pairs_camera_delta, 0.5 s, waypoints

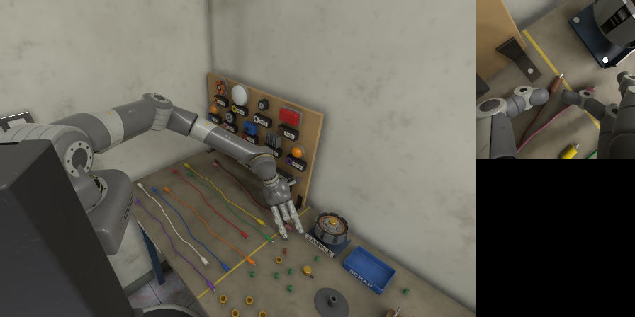R 200 226 1036, 42 79 44, 1 48 -88, 18, tips 0 -23 157, 30 106 170, 0 19 158, -30 109 168. Base. Camera 798, 0 -82 -58

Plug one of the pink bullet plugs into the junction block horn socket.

position x=-7 y=-13 z=-7 rotation rx=+0.1 ry=+0.1 rz=+0.0 grip=+3 thumb thumb_x=+0 thumb_y=-1 thumb_z=+1 index index_x=+0 index_y=+17 index_z=-12 middle middle_x=+0 middle_y=+2 middle_z=+2 ring ring_x=+0 ring_y=+14 ring_z=-10 | base forward=+0 left=+0 turn_left=+0.0
